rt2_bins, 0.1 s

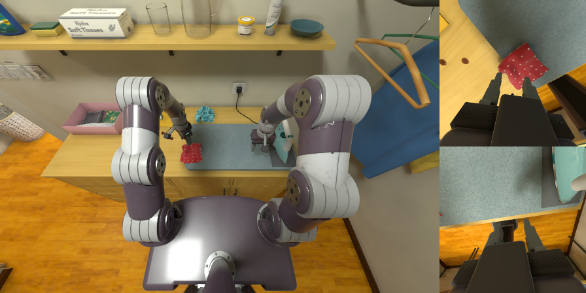R 392 -187 1071, 0 -1 -100, 3 -100 1, 46. L 481 187 1011, 0 0 -100, -73 -68 0, 46. Base. Head 0 57. Camera 13 0 1679, 54 0 -84, 0 -100 0

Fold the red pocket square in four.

0 128 128 128 128 128 128 130 128 127 127 127 128 114 130 128 128 128 128 128
